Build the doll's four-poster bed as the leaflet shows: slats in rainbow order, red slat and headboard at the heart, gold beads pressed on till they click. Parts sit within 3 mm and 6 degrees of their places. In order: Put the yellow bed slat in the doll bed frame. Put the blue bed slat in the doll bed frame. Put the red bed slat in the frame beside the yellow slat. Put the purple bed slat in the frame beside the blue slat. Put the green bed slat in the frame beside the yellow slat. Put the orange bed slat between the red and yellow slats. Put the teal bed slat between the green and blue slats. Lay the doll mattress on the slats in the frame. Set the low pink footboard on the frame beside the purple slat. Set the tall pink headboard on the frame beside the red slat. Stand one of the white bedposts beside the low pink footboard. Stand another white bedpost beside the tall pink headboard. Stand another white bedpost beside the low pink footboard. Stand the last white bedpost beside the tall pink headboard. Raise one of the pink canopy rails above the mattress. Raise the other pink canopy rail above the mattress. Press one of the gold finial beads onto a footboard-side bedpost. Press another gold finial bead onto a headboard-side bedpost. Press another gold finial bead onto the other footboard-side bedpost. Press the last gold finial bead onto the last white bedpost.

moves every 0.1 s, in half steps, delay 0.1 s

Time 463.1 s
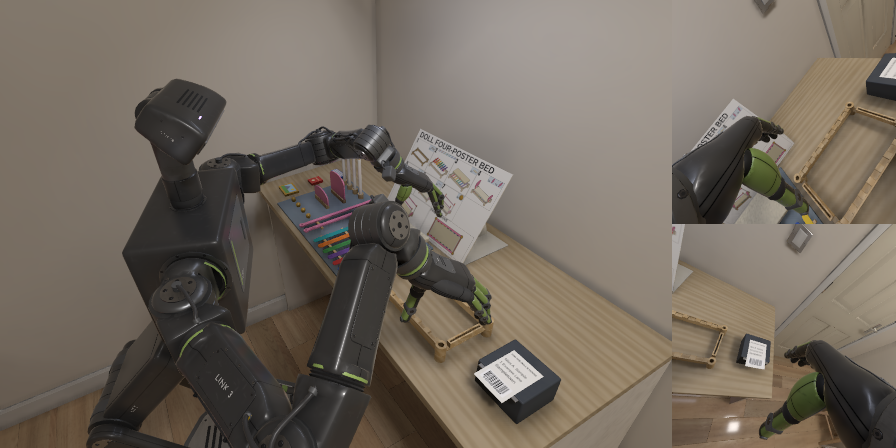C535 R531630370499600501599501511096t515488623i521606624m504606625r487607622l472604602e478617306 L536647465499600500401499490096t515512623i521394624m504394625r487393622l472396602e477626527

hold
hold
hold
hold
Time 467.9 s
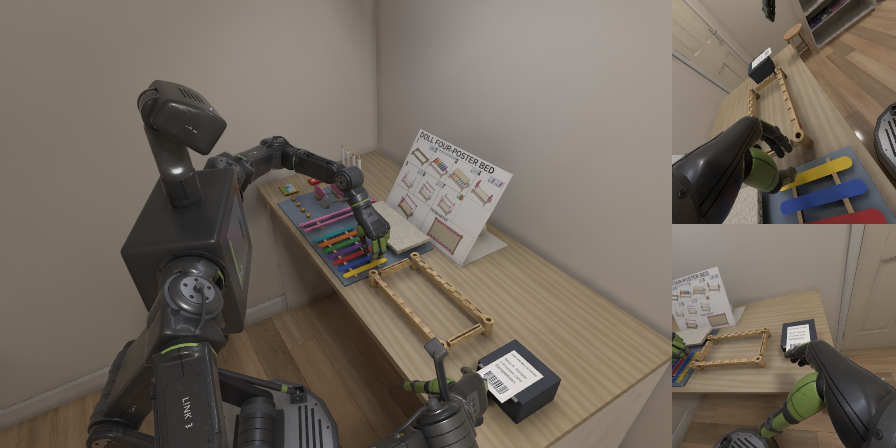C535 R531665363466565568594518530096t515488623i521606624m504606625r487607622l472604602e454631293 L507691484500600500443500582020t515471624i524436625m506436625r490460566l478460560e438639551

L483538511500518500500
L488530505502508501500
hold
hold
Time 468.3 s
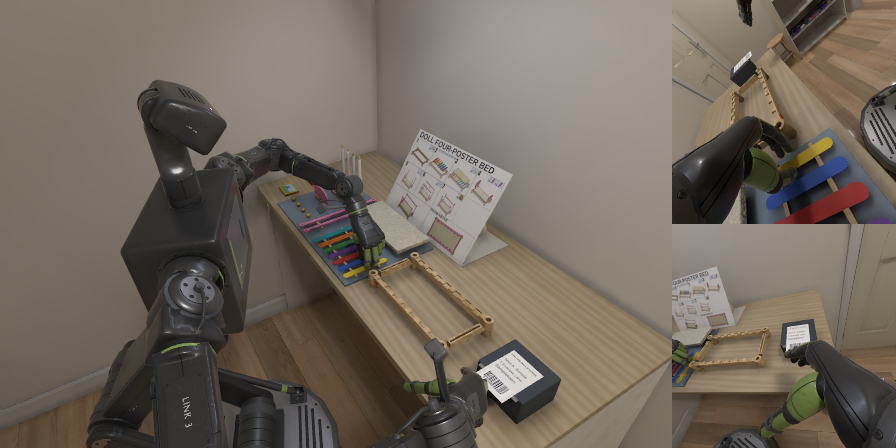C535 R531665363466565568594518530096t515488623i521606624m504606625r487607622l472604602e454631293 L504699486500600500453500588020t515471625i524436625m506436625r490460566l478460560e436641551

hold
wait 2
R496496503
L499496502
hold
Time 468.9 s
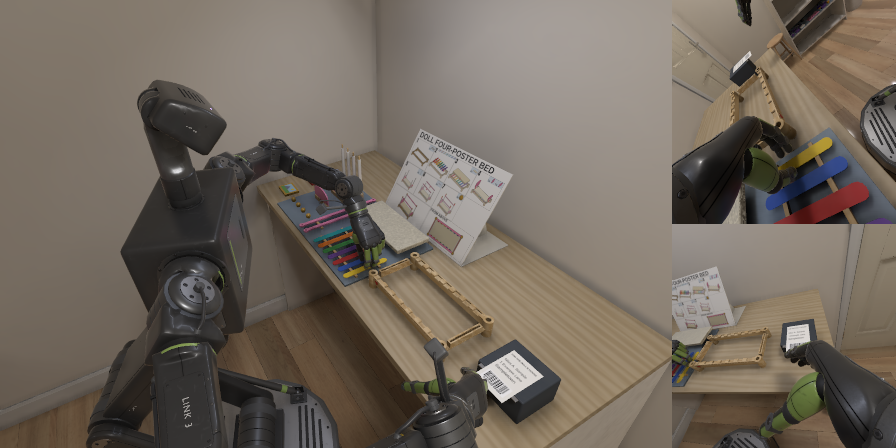C535 R531665363466565568594518530096t515488623i521606624m504606625r487607622l472604602e454631293 L504699486500600500453499588020t515471625i524436625m506436625r490460566l478460560e436641551

R497498501
hold
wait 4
L497508496498500499500
L496518495
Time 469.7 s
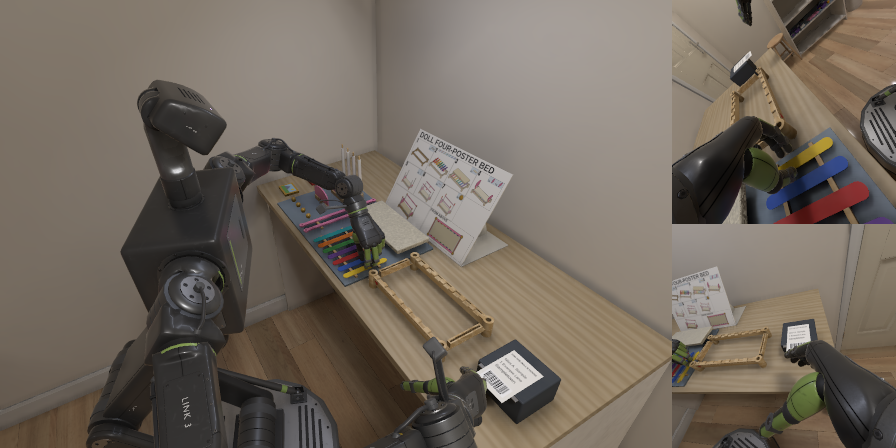C535 R531665363466565568594518530096t515488623i521606624m504606625r487607622l472604602e454631293 L504699486500600500453500588020t515471625i524436625m506436625r490460566l478460560e435641551

L497518496498500499500
L498512499
L498510499e505498498
L498510499
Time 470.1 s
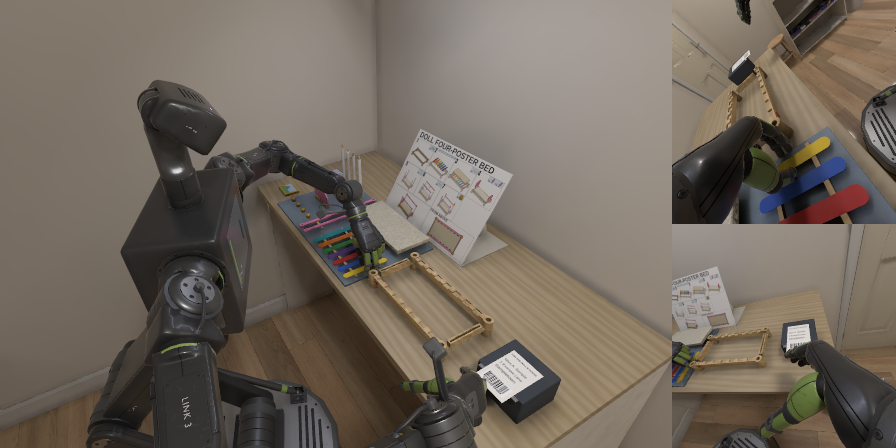C535 R531665363466565568594518530096t515488623i521606624m504606625r487607622l472604602e454631293 L504702485500600499453501588020t515471625i524436625m506436625r490460566l478460560e435642551

L499506502
hold
L497498501
Lt500494500i500504500m500505500
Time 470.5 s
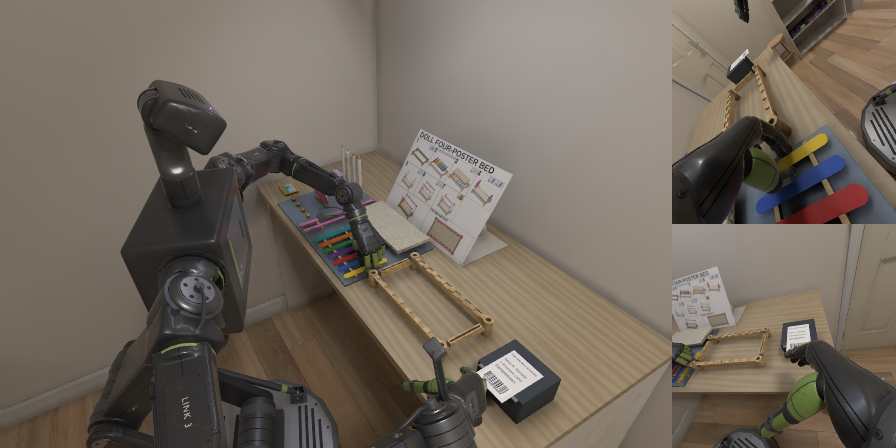C535 R531665363466565568594518530096t515488623i521606624m504606625r487607622l472604602e454631293 L504704485500600499453501588020t515471625i524436625m506436625r490460566l478460560e436642551

hold
Li500504500m500505500
Lt500497499i499500500m500501499
Lt500496499i499500500m500501499r500500498l501500498
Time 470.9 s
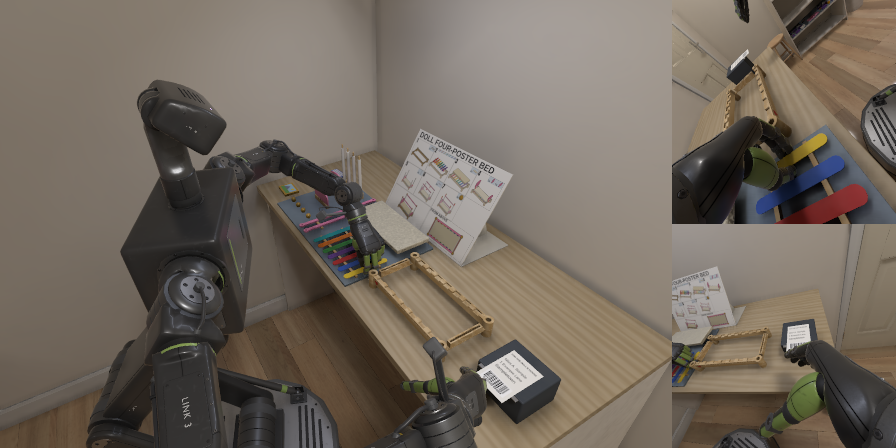C535 R531665363466565568594518530096t515488623i521606624m504606625r487607622l472604602e454631293 L504704485500600499453501588015t515469625i524438626m506439626r490460566l478460560e436642551

hold
Li500501499m500502499r500500497l501500498
Lr500499498l500500498
hold
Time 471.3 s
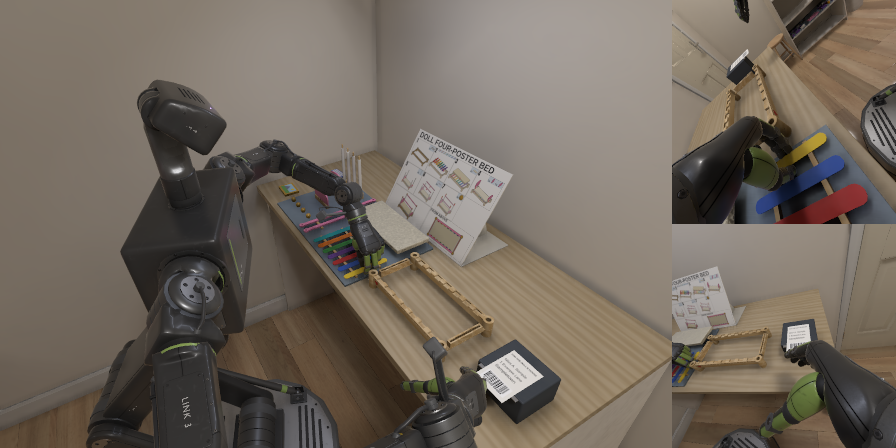C535 R531665363466565568594518530096t515488623i521606624m504606625r487607622l472604602e454631293 L504704485500600499453501588015t515468625i523438625m506438626r490460564l479460558e436642551

L500496500
L500478500
L500456500
L502436496
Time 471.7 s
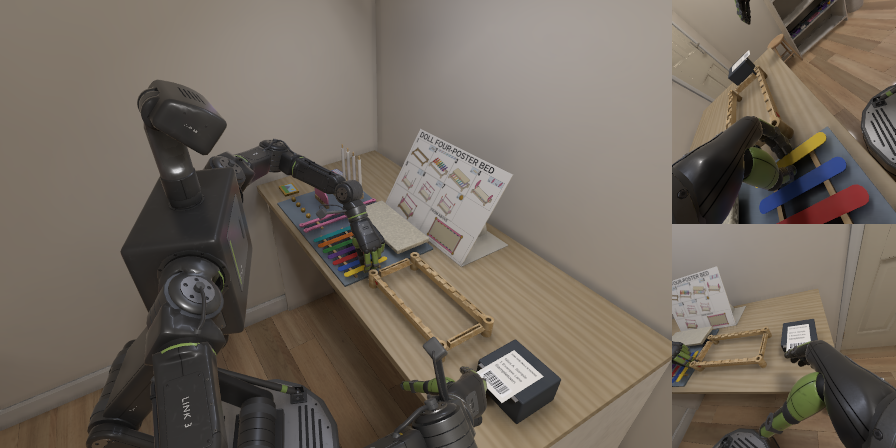C535 R531665363466565568594518530096t515488623i521606624m504606625r487607622l472604602e454631293 L504701485500600499453501588015t515468625i524438625m506438626r490459563l478460557e436641551

L510428490
L535448469
L559478445499502502500
R500498500 L571496436
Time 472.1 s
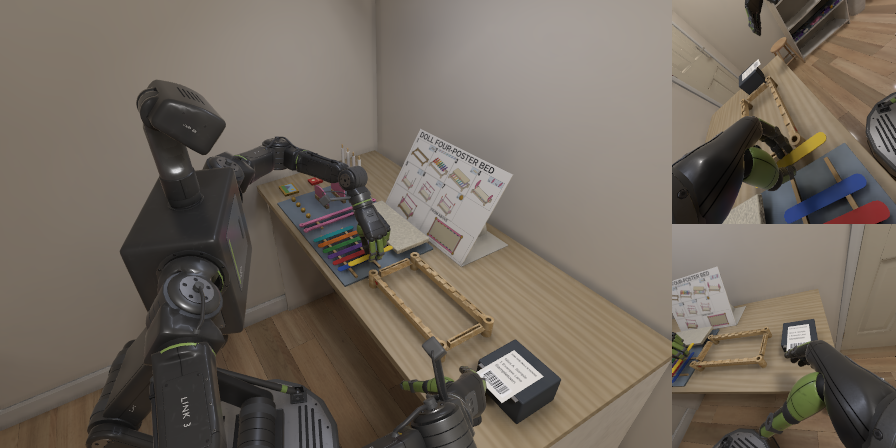C535 R530665363466565568594518530096t515488623i521606624m504606625r487607622l472604602e454631293 L510689480500600499453501588015t515468625i524438625m506438626r490459563l478460557e440639550

L571502436500502500500
L569506435501502498500
L568506437e576512443
L563504441501502498500
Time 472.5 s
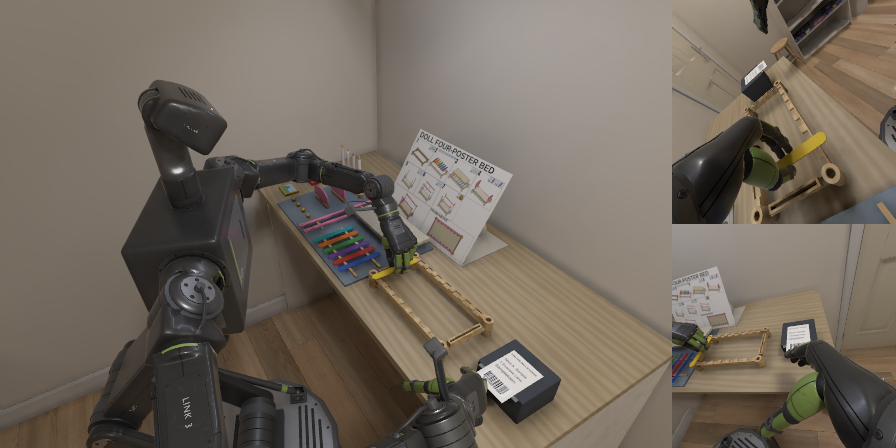C535 R531665363466565568594518530096t515488623i521606624m504606625r487607622l472604602e454631293 L526690466499600499454500589015t515468625i524438625m506438626r490459563l478460557e459646539

L555504448
L538512463
L522518480
L509512491499500497500
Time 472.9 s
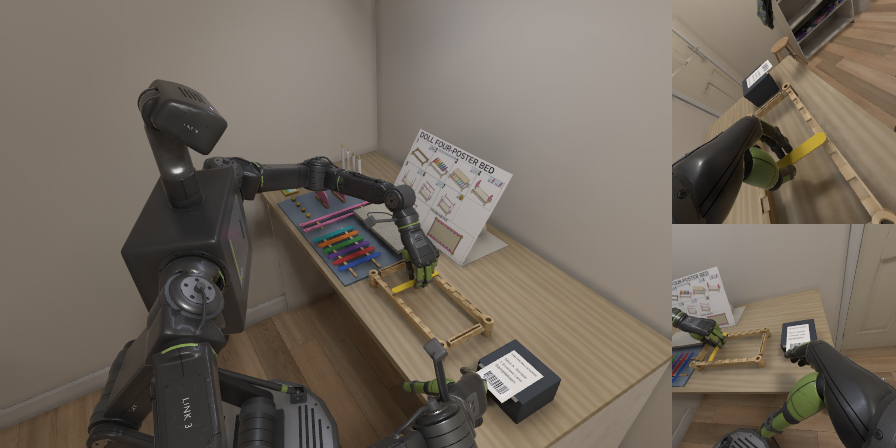C535 R531665363466565568594518530096t515488623i521606624m504606625r487607622l472604602e453630293 L537693456499600500455500589015t515468625i524438625m506438626r490459563l478460557e471648527

hold
hold
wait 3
L498498504
hold
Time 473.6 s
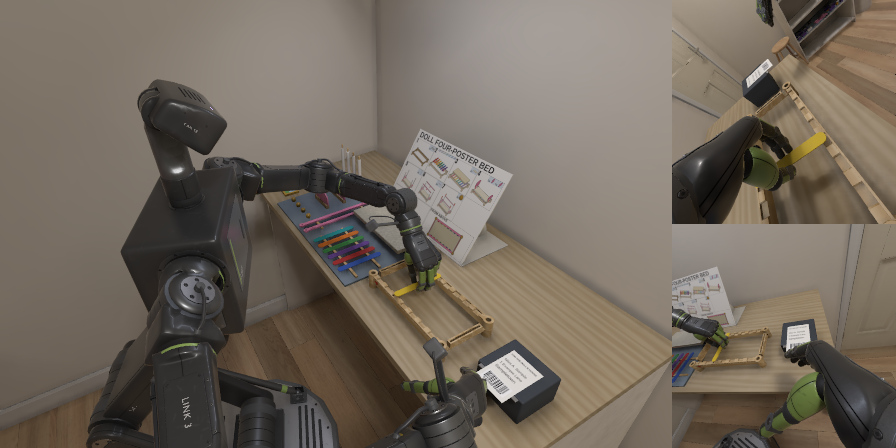C535 R531665363466565568594518530096t515488623i521606624m504606625r487607622l472604602e453630293 L538694455500600499455501589015t515468625i524438625m506438626r490459563l478460557e472649526

hold
hold
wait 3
L496504503501500494500
L496508503501502489500
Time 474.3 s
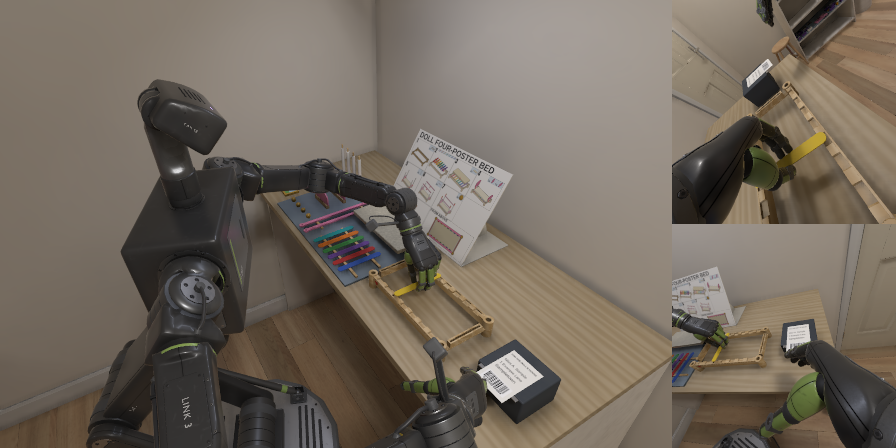C535 R531665363466565568594518530096t515488623i521606624m504606625r487607622l472604602e453630293 L538694455501600499455501589015t515468625i524438625m506438626r490459563l478460557e472649526

L496508503
L498506504499500497500
L497504501
L496500500
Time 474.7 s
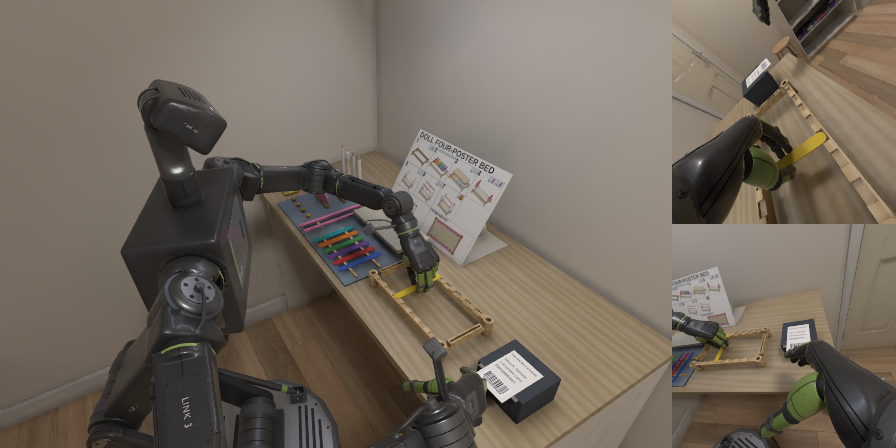C535 R531665363466565568594518530096t515488623i521606624m504606625r487607622l472604602e453630293 L538696455505600500456503590015t515468625i524438625m506438626r490459563l478460557e471650527

L497502501498500504500
L499504502497500505500
hold
L497498501499500502500t500497499i500501500m500501500
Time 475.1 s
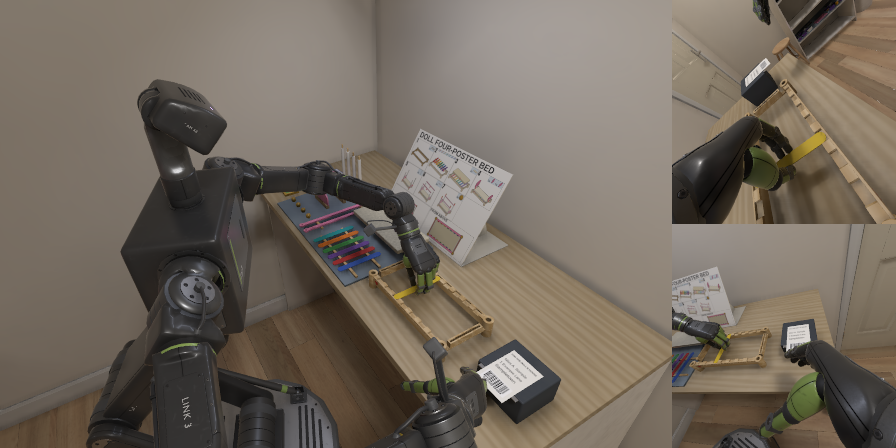C535 R531665363466565568594518530096t515488623i521606624m504606625r487607622l472604602e453630293 L537697455503600498456503590015t515468625i524438625m506438626r490459563l478460557e471650527

Lt500499500
Lt500501500i500499500m500499500
Lt500504500i500497500m500497500
Li500496500m500496500
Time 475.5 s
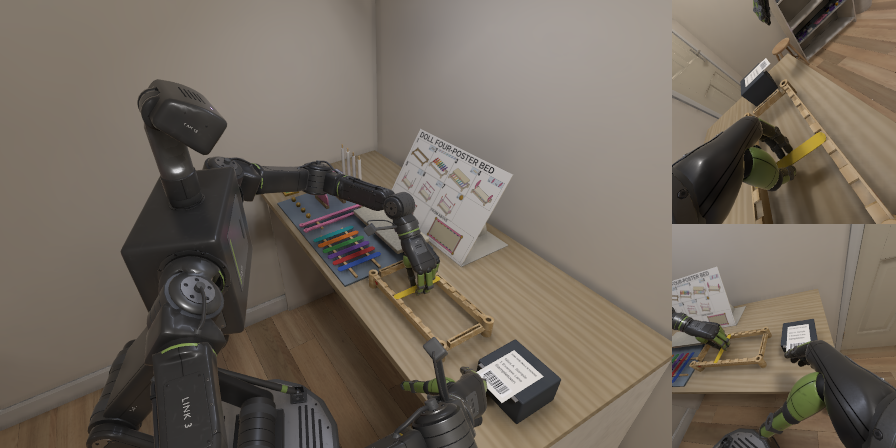C535 R531665363466565568594518530096t515488623i521606624m504606625r487607622l472604602e453630293 L537697455502600498456503590017t515469625i524437625m506438626r490459563l478460557e471650527

Lt500504500i500498500
Lt500502500i500501500r500500502l500500501
Li500501500l500500502
Lt500499499m500500499r500500502
Lr500500502
Lt500499500l501500501
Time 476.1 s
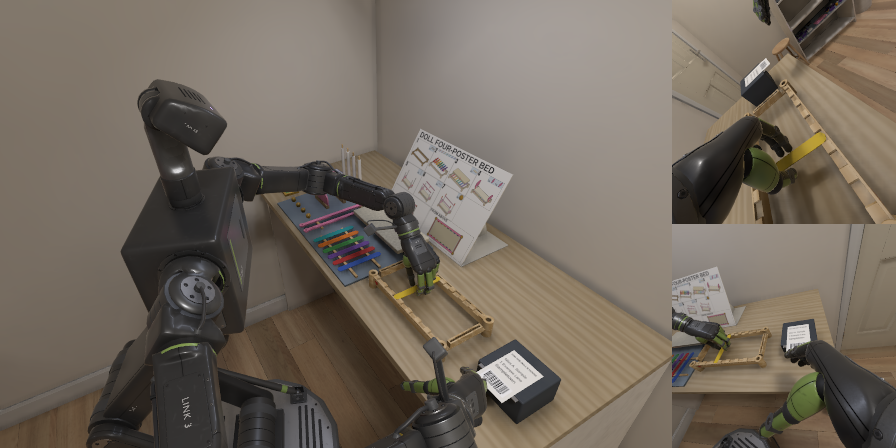C535 R531665363466565568594518530096t515488623i521606624m504606625r487607622l472604602e453630293 L537697455502600498456502590022t515472624i524435625m506434625r490459565l478460558e471650527

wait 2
L498476504
L494454506t500498499
L478450524t500496499i500501500m500501500r500500499l500500499
L456464544t500499500i500499500m500499500r500501500l500500501
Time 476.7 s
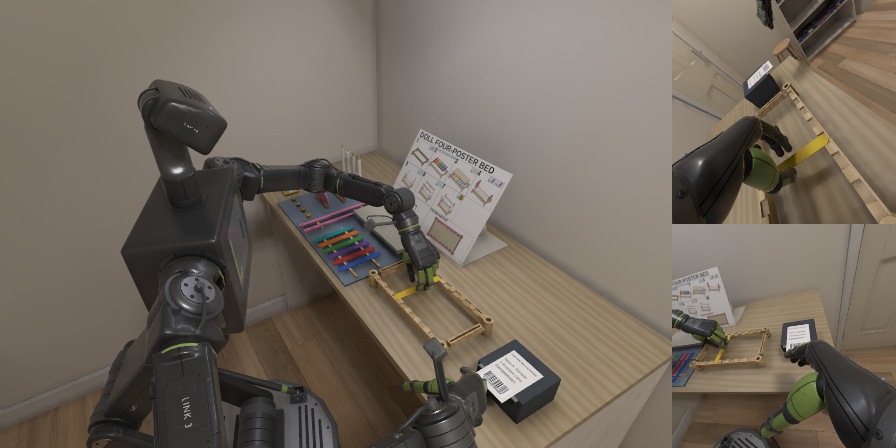C535 R531665363466565568594518530096t515488623i521606624m504606625r487607622l472604602e453630293 L537694455502600498456503590022t515472625i524435625m506434625r490459566l479460559e471648528

L439482563499498502500t500498500i500501500m500501500r500500499l500500499
L428500575r500500498e428482563
L424508578501498503500i500501500l500500498
L424508578t500502500r500500501l500500501
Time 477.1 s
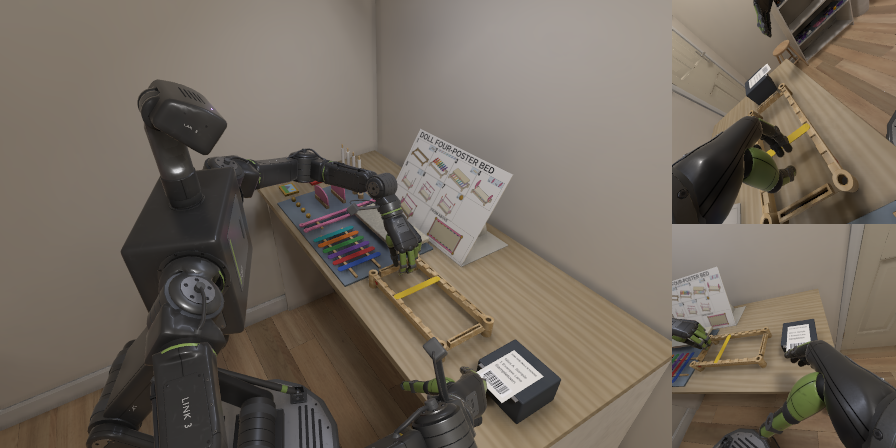C535 R531665363466565568594518530096t515488623i521606624m504606625r487607622l472604602e453630293 L525688468502600498455502589018t515469624i524436625m506435625r490459565l479460558e459645540

L425508576501498503500
L425510576
L431516570
L441526559501498503500
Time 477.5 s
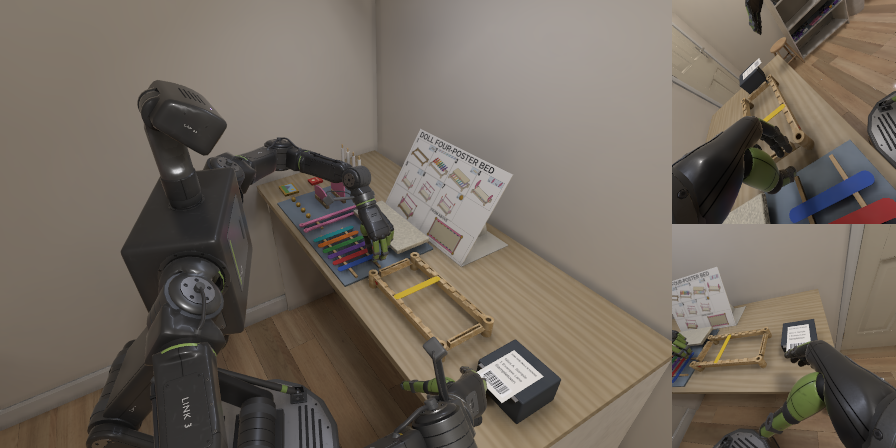C535 R531665363466565568594518530096t515488623i521606624m504606625r487607622l472604602e453631293 L508690485501600499453501589020t515470624i524436625m506435625r490459566l478460559e439639551

L464536537
L483540518
L494526506
L497508501
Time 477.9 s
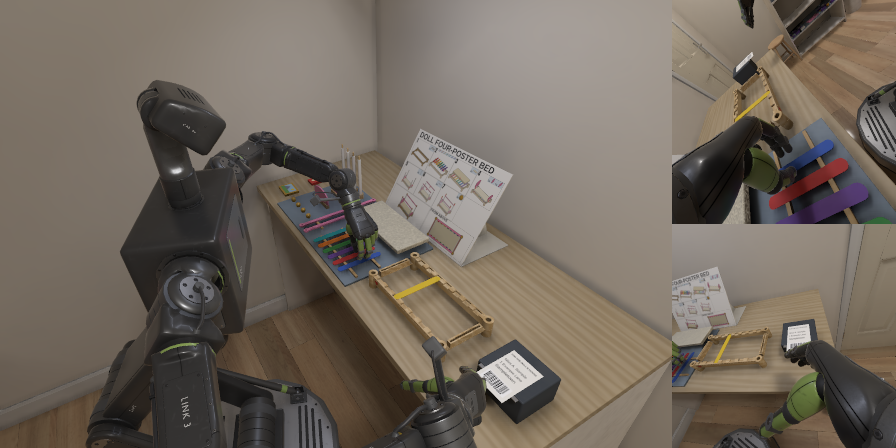C535 R531664363466565568594518530096t515488623i521606624m504606625r487607622l472604602e454631293 L500697494500600499453501588020t515471624i524436625m506435625r490459566l478460559e428636554

hold
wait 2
L500498500
L501498498
hold
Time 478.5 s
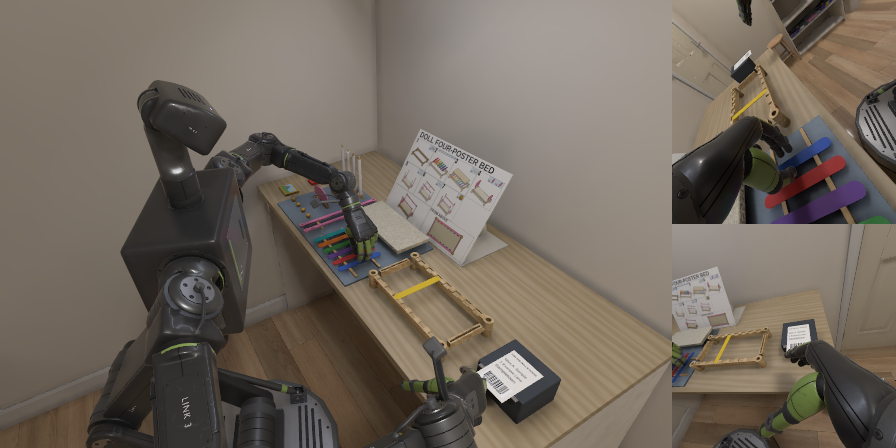C535 R531665363466565568594518530096t515488623i521606624m504606625r487607622l472604602e454631293 L500699494500600500453500588020t515471624i524436625m506435625r490459566l478460559e428636554

hold
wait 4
L501508498
L502516496
L500518496
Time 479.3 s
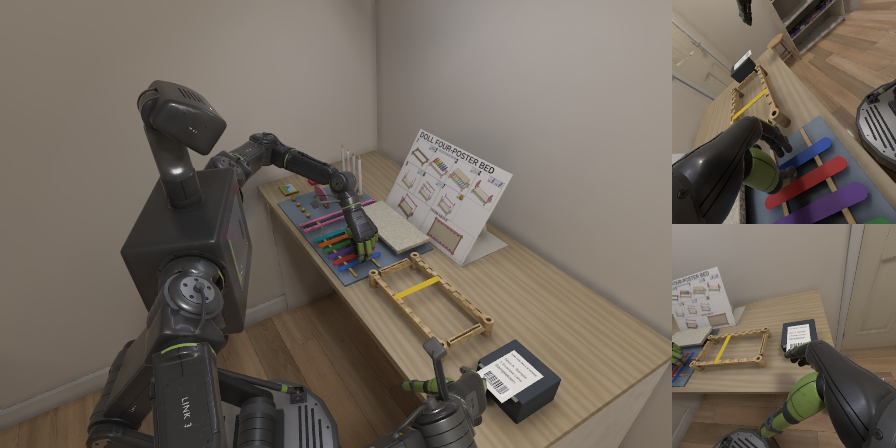C535 R531665363466565568594518530096t515488623i521606624m504606625r487607622l472604602e454631293 L500699493500600500453500588020t515471624i524436625m506435625r490459566l478460559e429637554

L499514497
L498512499
L497510501
hold
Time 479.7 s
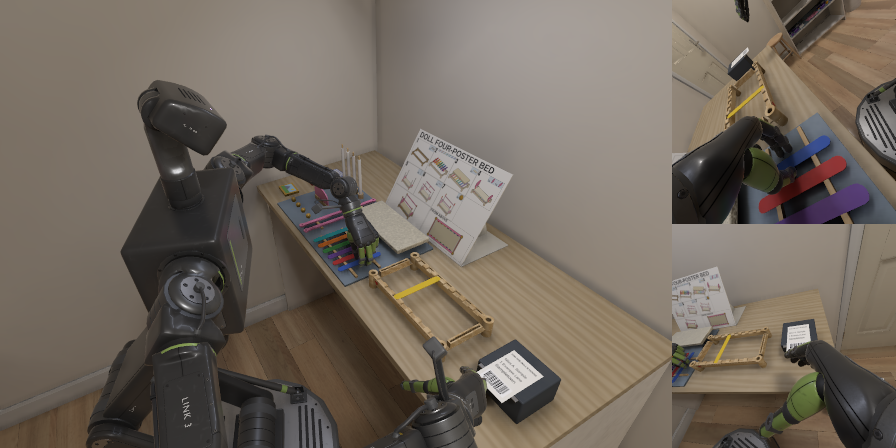C535 R531665363466565568594518530096t515488623i521606624m504606625r487607622l472604602e454631293 L500703493500600500453500588020t515471624i524436625m506435625r490459566l478460559e430638553

hold
Lt500496500i500504500m500504500
hold
Lt500496500i500504500m500504500
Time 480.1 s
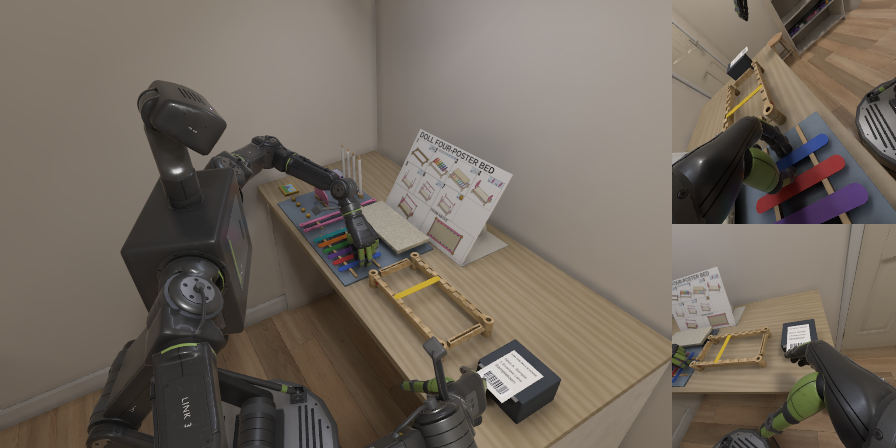C535 R531665363466565568594518530096t515488623i521606624m504606625r487607622l472604602e454631293 L500704493500600500453500588020t515471624i524436625m506435625r490459566l478460559e430638553

Lt500499500i500501500m501500500
Lt500497499r500500499l501500499
Lr500500498l501500498
Lt500496499i500502499m499502499
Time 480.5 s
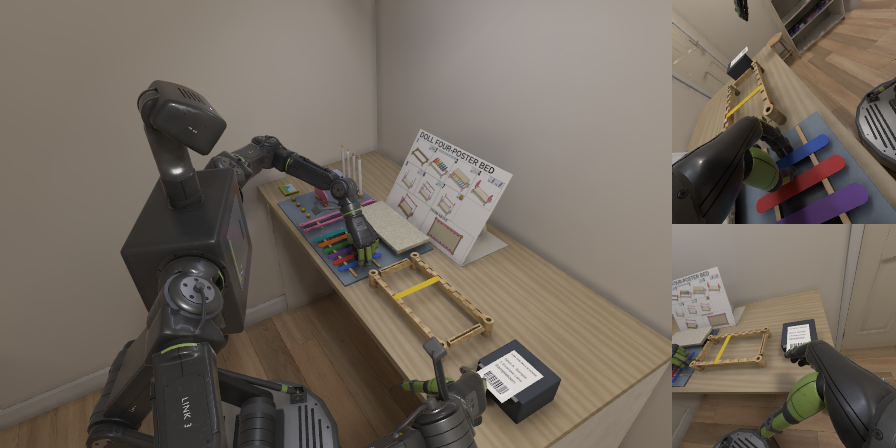C535 R531665363466565568594518530096t515488623i521606624m504606625r487607622l472604602e454631293 L500704493500600500453500588016t515469624i524438626m507437625r490459565l479460559e430638553

Lm499503499r500500498l500500498
hold
L500496500
L500474500
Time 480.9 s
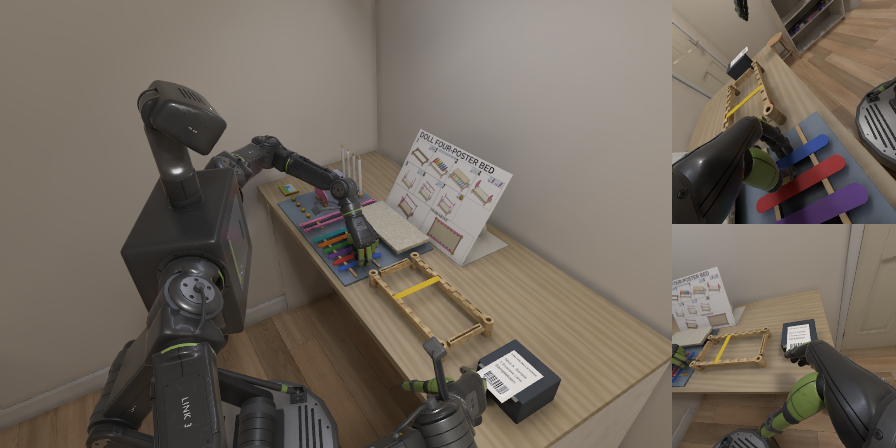C535 R531665363466565568594518530096t515488623i521606624m504606625r487607622l472604602e454631293 L500704493500600500453500588015t515469624i524439625m506438625r490460563l479460557e430638553

L501448498
L508430489
L521424473
L543450446e560512485
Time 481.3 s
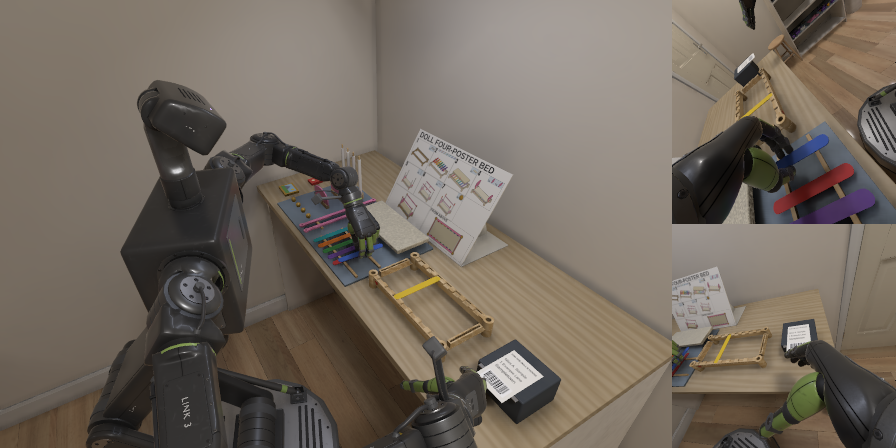C535 R531664363466565568594518530096t515488623i521606624m504606625r487607622l472604602e454631293 L502692491500600500453500588015t515469624i524439625m506438625r490460563l479460557e430636554

L560484426500498500500
L569500414
L570504412
L569502414
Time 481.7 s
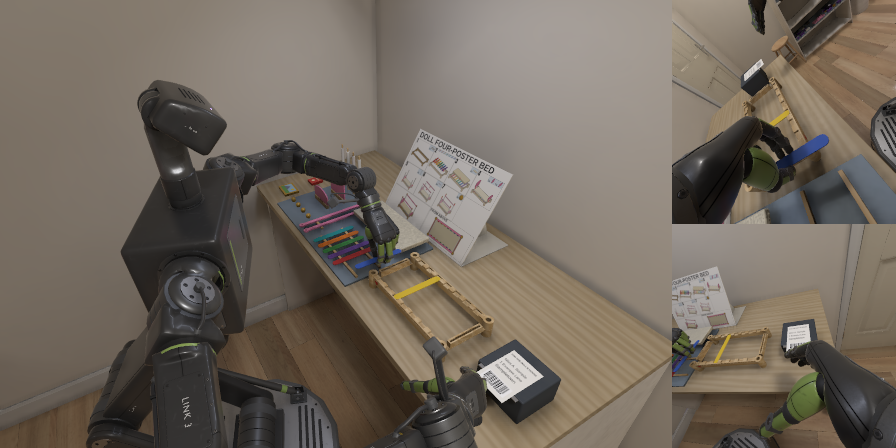C535 R531665363466565568594518530096t515488623i521606624m504606625r487607622l472604602e454631293 L515689475499600500452500588015t515469624i524439625m506438625r490460563l479460557e447642547

L566500415499498497500
L566502415t502496499i499502500r500500499
L568502416
L568500416e574502422
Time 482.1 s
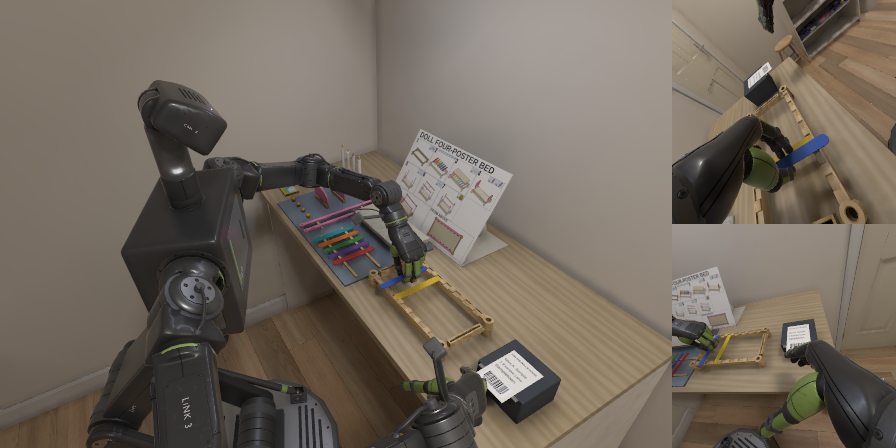C535 R531665363466565568594518530096t515488623i521606624m504606625r487607622l472604602e453631293 L531690456499600499451500587015t515469624i524439625m506438625r490460563l479460557e466648533

L567502418
L565502421
L557504428499498497500t499497499m500501500
L542510447
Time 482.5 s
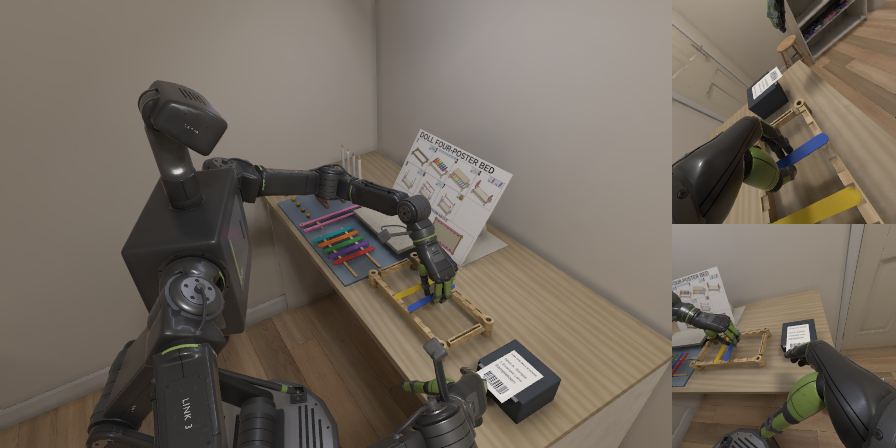C535 R531665363466565568594518530096t515488623i521606624m504606625r487607622l472604602e453631293 L546690437499600499451500587015t516468624i524438626m506438625r490460562l479460557e481648514

L526516469
L514512487
hold
L498498504
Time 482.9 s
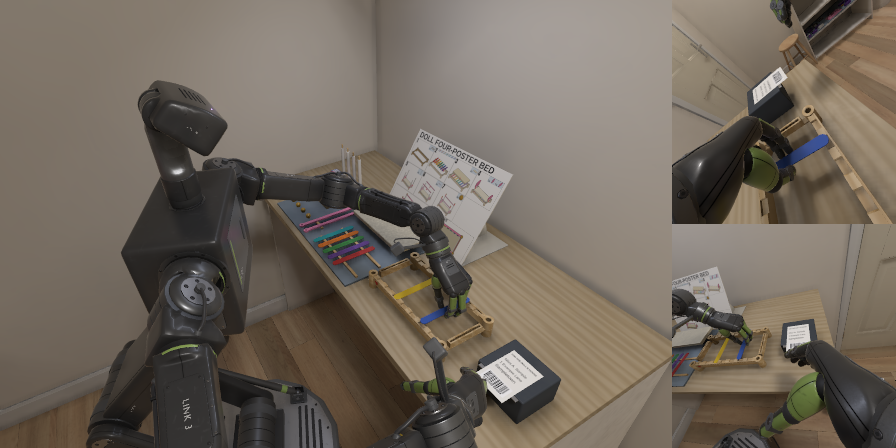C535 R531665363466565568594518530096t515488623i521606624m504606625r487607622l472604602e453631293 L551693431500600499450501587015t515469624i523439626m506438625r490460562l479460557e486649504

hold
hold
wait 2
L496498503
hold
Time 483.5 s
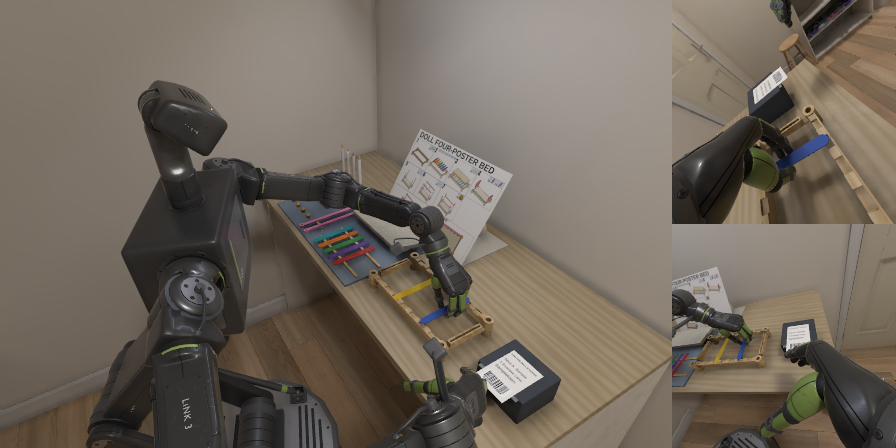C535 R531665363466565568594518530096t515488623i521606624m504606625r487607622l472604602e453631293 L551693431500600499450501587015t515469624i523439626m506438625r490460562l479460557e486649504

hold
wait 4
L499504502498500495500
L498510504496500491500
L498510504497500494500
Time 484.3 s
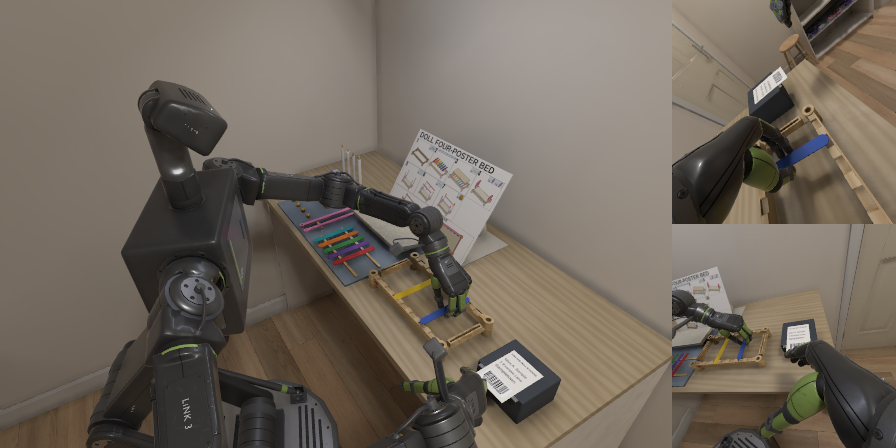C535 R531665363466565568594518530096t515488623i521606624m504606625r487607622l472604602e453631293 L551694431502600498450502587015t515469624i523439626m506438625r490460562l479460557e485649504

L499506502499500497500
L497502501
L496502500
L497502501498500504500
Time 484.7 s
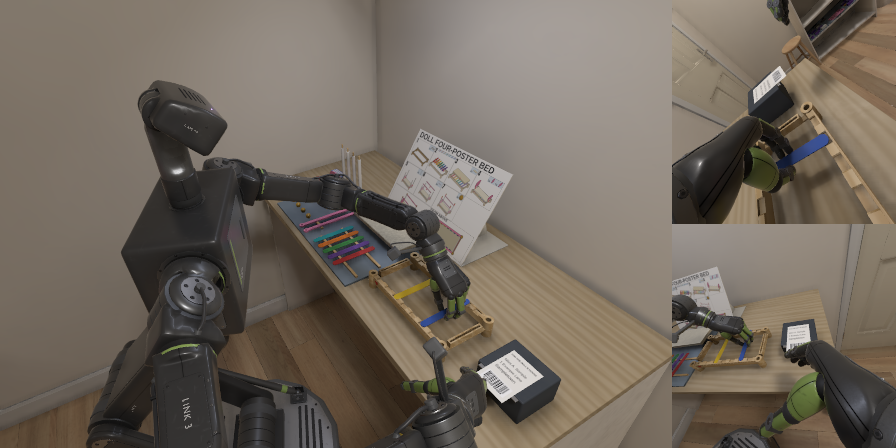C535 R531665363466565568594518530096t515488623i521606624m504606625r487607622l472604602e453631293 L551696431505600497451505587015t515469624i523439626m506438625r490460562l479460557e484651505

L497504501497500505500
L498502504498500504500
Lt500498500
Lt500499500i500501500m500501500
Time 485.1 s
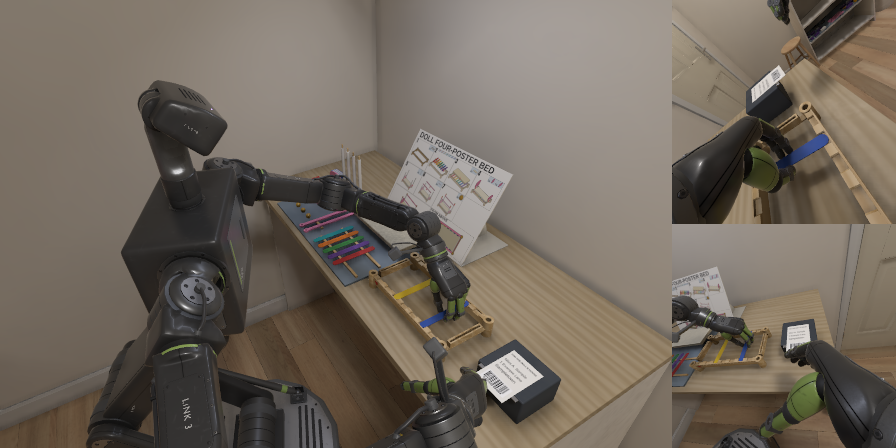C535 R531665363466565568594518530096t515488623i521606624m504606625r487607622l472604602e453631293 L551697431502600496450505587015t515469624i523439626m506438625r490460562l479460557e484651505

Lt500501500i500499500m500499500
L497498501t500503500i500497500m500497500
Li500497500m500497500
Li500496500
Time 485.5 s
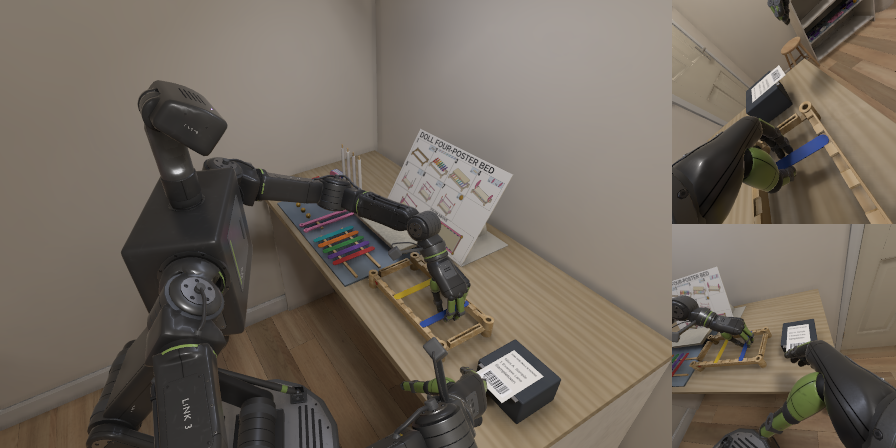C535 R531665363466565568594518530096t515488623i521606624m504606625r487607622l472604602e453631293 L551697431502600496450505587018t515470624i524438626m506437625r490460562l479460557e484651505

Li500498500r500500502l500500502
hold
Lr500500502
Lr500500502l500500501
hold
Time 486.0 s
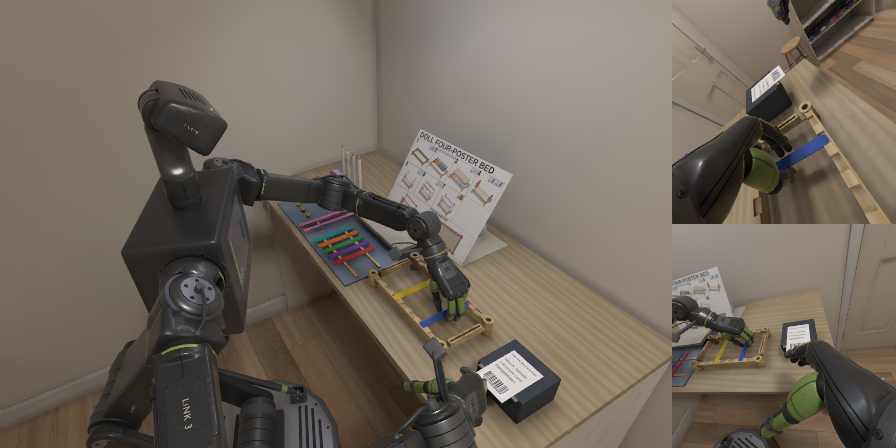C535 R531665363466565568594518530096t515488623i521606624m504606625r487607622l472604602e453631293 L551697431502600496451504587022t515472624i524434626m506435626r490460565l478461559e484651505

Ll501500501
hold
L499494502
L499474502
L495452504
L480450525e494476533
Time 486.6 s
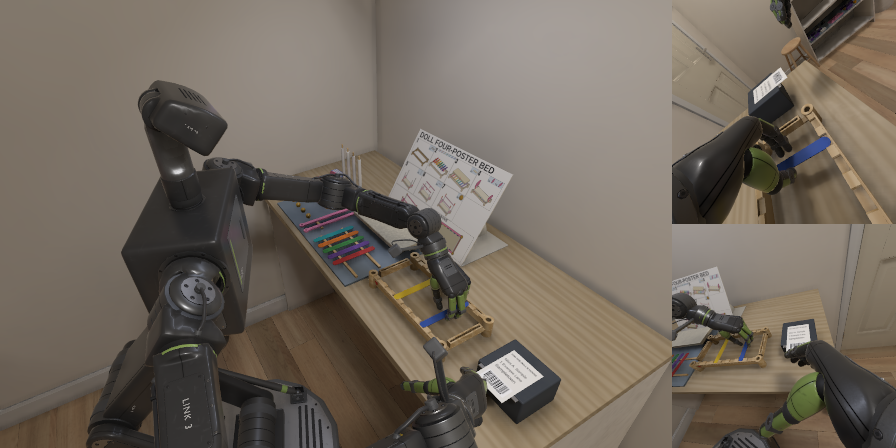C535 R531665363466565568594518530096t515488623i521606624m504606625r487607622l472604602e453631293 L551693431502600496451505587022t515472624i524434626m506435626r490460566l479461559e485651505

L462462550t500499500i500502500m500501500e479482557
L447480569499500502500i500501500e461494572
L436496581501502503500
L432504584
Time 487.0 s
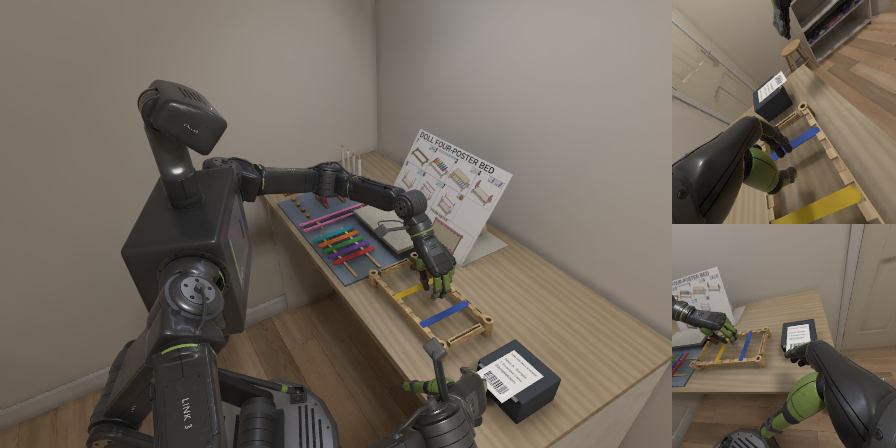C535 R531665363466565568594518530096t515488623i521606624m504606625r487607622l472604602e453630293 L544687440502600496451505587021t515471624i524436626m506435626r490460566l479461559e480647517

L432504584
L432504584501500503500
L432504584
L432506584501502503500
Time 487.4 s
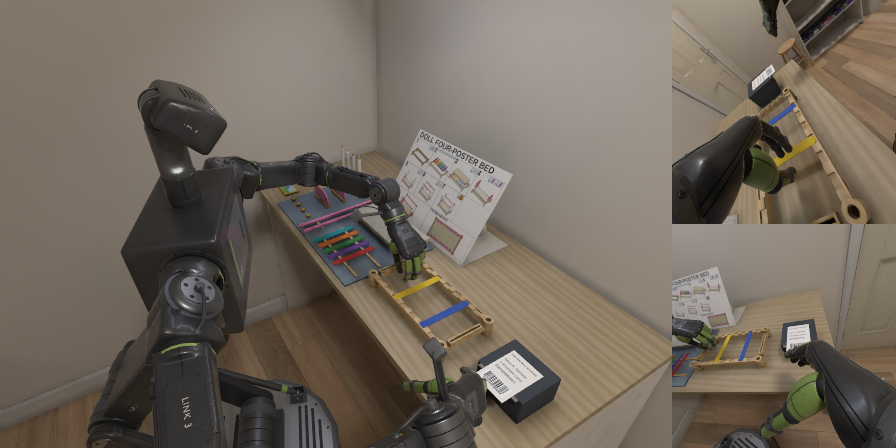C535 R531665363466565568594518530096t515488623i521606624m504606625r487607622l472604602e453630293 L527688461502600497451503587020t515471624i524435626m506436626r490460566l479461559e465647534

L433506587
L434504585502502501500
L434504585
L432504584501500503500
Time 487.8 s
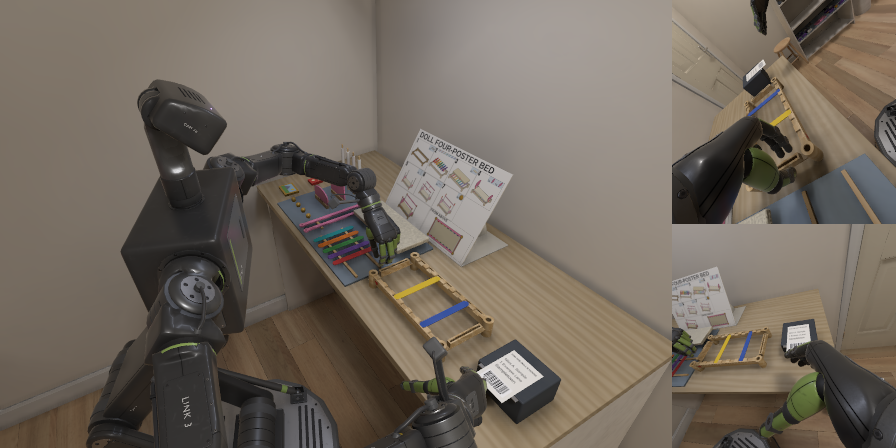C535 R531665363466565568594518530096t515488623i521606624m504606625r487607622l472604602e453630293 L513689480501600498452502588020t515471624i524435626m506436626r490460566l479461559e446643547

L432506584503500504500
L439514576
L447522565502502501500
L466534543
